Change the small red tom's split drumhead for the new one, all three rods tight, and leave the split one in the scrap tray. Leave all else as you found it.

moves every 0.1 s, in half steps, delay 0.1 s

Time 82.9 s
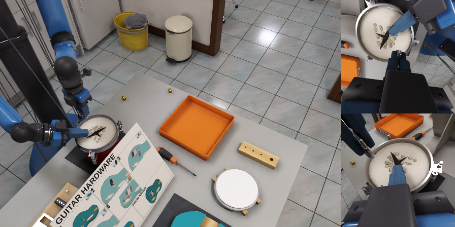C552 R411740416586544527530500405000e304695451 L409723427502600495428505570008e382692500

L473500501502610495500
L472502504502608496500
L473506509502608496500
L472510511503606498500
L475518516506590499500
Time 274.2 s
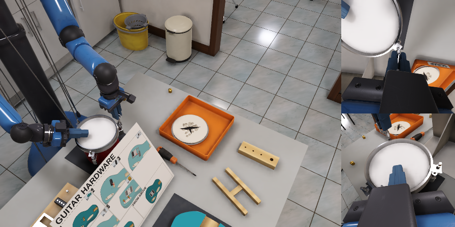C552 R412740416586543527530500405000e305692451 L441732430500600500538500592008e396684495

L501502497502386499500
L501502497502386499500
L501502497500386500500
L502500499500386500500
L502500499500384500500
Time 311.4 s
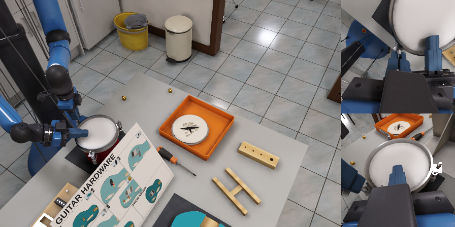C552 R411740416586544527530500405000e305692451 L398734432500600500468500405008e376694506

L502502496500614500500
L502502496500616500500
L501502497500616500500
L501502497498614501500
L501502497498614501500
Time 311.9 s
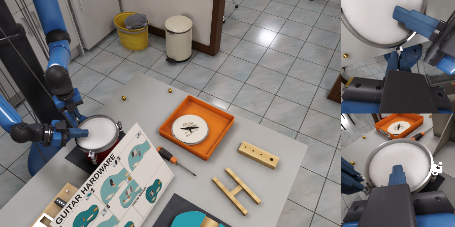C552 R412740416586544527530500405000e305692451 L398734432500600500404500474008e376694506

L501502497500614500500
L501502497500614500500
L501502497500614500500
L501502497498614501500
L501502497498614501500
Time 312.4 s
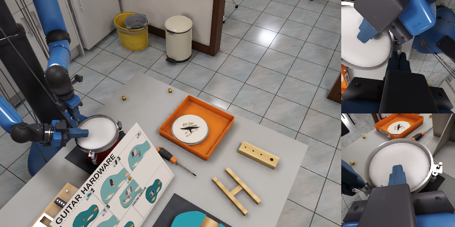C552 R412740416586544527530500405000e305692451 L398734432500600500440500580008e376694506

L501502497500614500500
L501502497500616500500
L502502499500616500500
L502502499498614501500
L502502499499614503500
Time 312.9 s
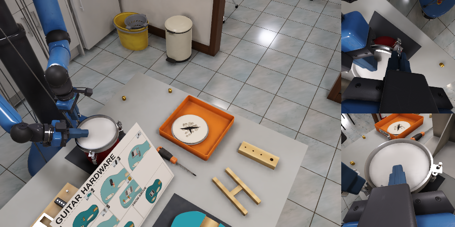C552 R412740415586543527530500405000e305692451 L398734432500600500543500590008e376694506

L502502499501614502500
L502500499500606500500
L500492500500566500500
L500486500500514500500
L502488499500454500500
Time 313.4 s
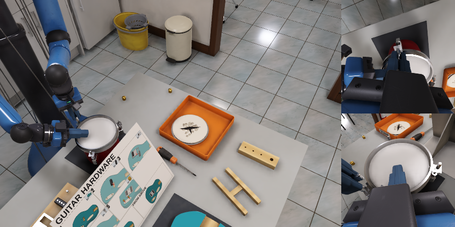C552 R412740415586543527530500405000e305692451 L398733432500600500583500555008e376694506

R498514504 L501496497501408502500
L501500497500390500500
L501500497502388499500
L501502497502386499500
L501502497500386500500
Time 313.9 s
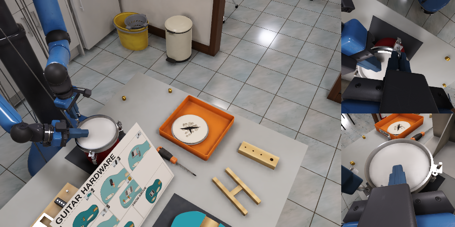C552 R412740416586544527530500405000e305692451 L398732432500600500505500600008e376693505

L502500499500386500500
L502500499500386500500
L503500498500386500500
L502502499501386502500
L502500499501386502500
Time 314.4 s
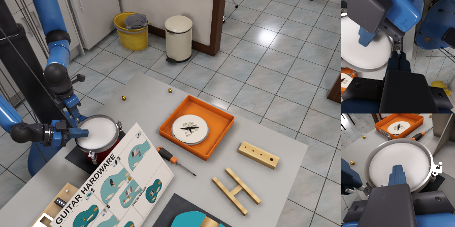C552 R412740416586544527530500405000e305692451 L398732432500600500409500542008e376693505

L502500499502386499500
L503500498502386499500
L501502497500386500500
L502502499500386500500
L502500499500386500500
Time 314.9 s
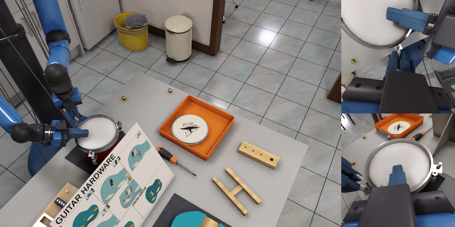C552 R412740416586543527530500405000e305692451 L399732432500600500420500439008e376693505

L502500499500384500500
L502500499500384500500
L502502499500386500500
L502502499500386500500
L502500499500386500500
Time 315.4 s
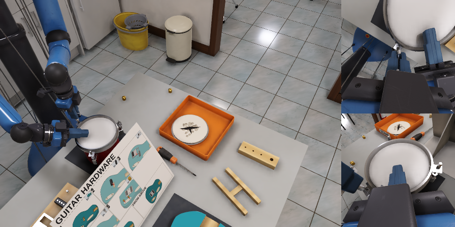C552 R412740416586543527530500405000e305692451 L399732432500600500507500400008e376693505

L502500499500394500500
L502506499500434500500
L502510499
L502510499
L502512499500500500500
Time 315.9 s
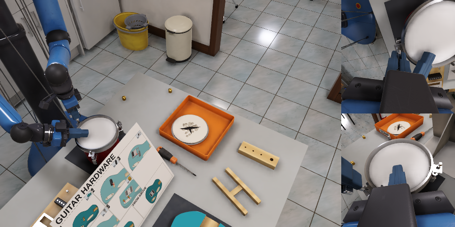C552 R411740416586544527530500405000e305692451 L398734432500600500554500416008e376694506

hold
hold
hold
L502502499500548500500
L503502498500596500500
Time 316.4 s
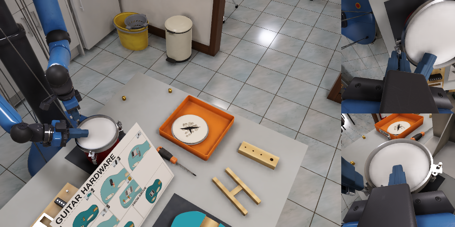C552 R412740416586543527530500405000e305692451 L398734432500600500542500409008e376694506

L503502498500614500500
L502502496500614500500
L502502496500614500500
L502502496500614500500
L501502497500614500500
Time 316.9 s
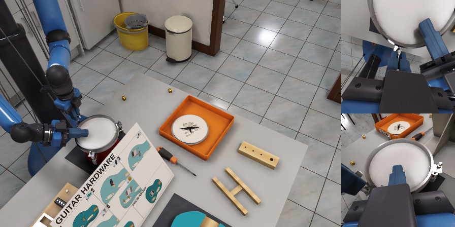C552 R412740416586544527530500405000e305692451 L398735432500600500440500420008e376694506

L501502497500614500500
L501502497500614500500
L501502497498616501500
L501502497498614501500
L501502497500614500500
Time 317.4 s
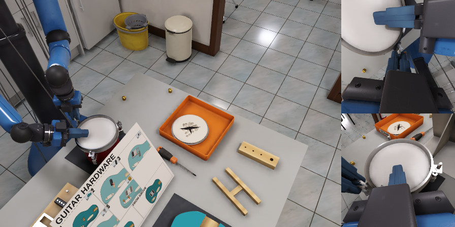C552 R412740416586544527530500405000e305692451 L398735432500600500404500527008e376694506

L501502497500614500500
L501502497500616500500
L501502497498616501500
L501502497498614501500
L501502497500614500500
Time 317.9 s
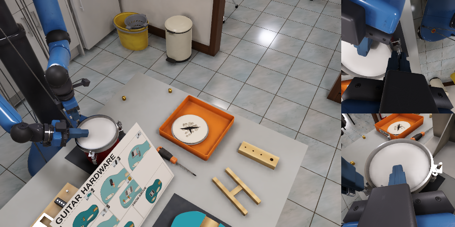C552 R412740416586544527530500405000e305692451 L398735432500600500469500595008e376694506

L499502498500614500500
L500502500501614502500
L502502499499614503500
L502502499499614503500
L502500499500606500500
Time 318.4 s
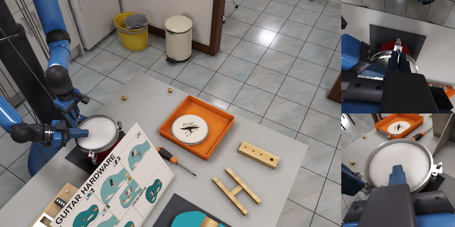C552 R412740416586543527530500405000e305692451 L398735432500600500576500565008e376694506

L500492500500568500500
L500486500500516500500
L502488499500454500500
L501496497501408502500
L501500497501390502500
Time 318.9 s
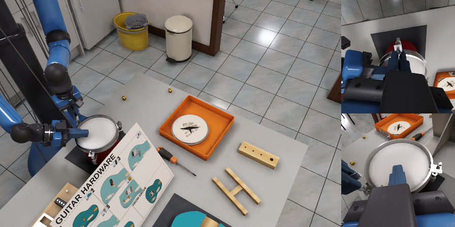C552 R412740416586543527530500405000e305692451 L398732432500600500564500576008e376693505

L501502497502388499500
L502500499502386499500
L502500499500384500500
L502502499500386500500
L501502497500386500500
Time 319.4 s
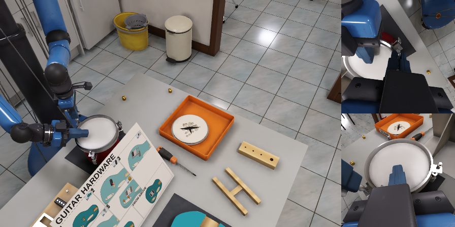C552 R412740416586543527530500405000e305692451 L398732432500600500463500593008e376694505

L501500497500386500500
L501500497502386499500
L503500498503386501500
L503500498500386500500
L502502499500386500500
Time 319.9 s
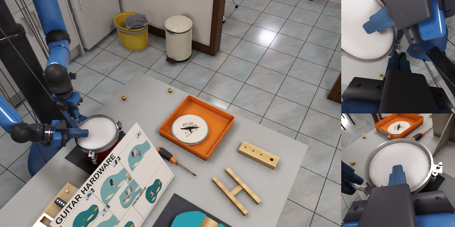C552 R412740416586543527530500405000e305692451 L398732431500600500400500500008e376693505

L502502499500386500500
L502500499500386500500
L502500499500384500500
L502502499500386500500
L502502499500386500500
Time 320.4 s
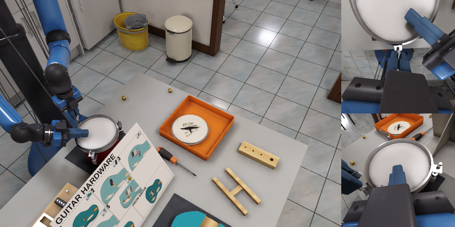C552 R412740416586543527530500405000e305692451 L399732432500600500445500417008e376693505

L502500499500386500500
L502500499500386500500
L502500499500386500500
L502502499500394500500
L502506499500434500500
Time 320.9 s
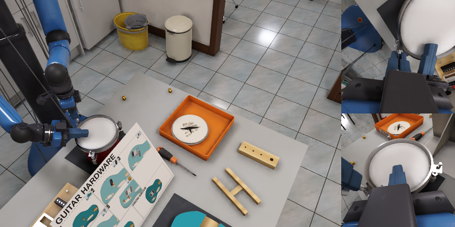C552 R412740416586543527530500405000e305692451 L399733432500600500546500411008e376693505

L502510499500476500500
L502510499
L502512499
hold
hold
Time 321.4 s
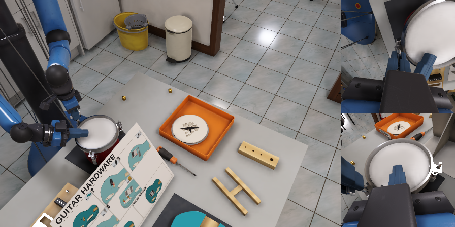C552 R412740416586543527530500405000e305692451 L398735432500600500555500416008e376694506

hold
L502502499500546500500
L502502499500592500500
L503502498500608500500
L503502498500608500500
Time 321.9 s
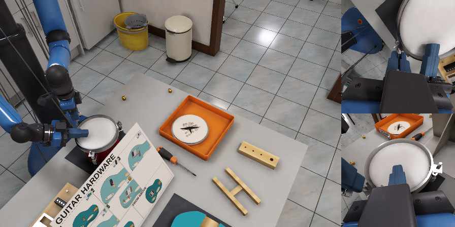C552 R412740416586543527530500405000e305692451 L398735432500600500503500400008e376694506

L502502496500608500500
L502502496500608500500
L502502496500608500500
L501502497500608500500
L501502497500608500500
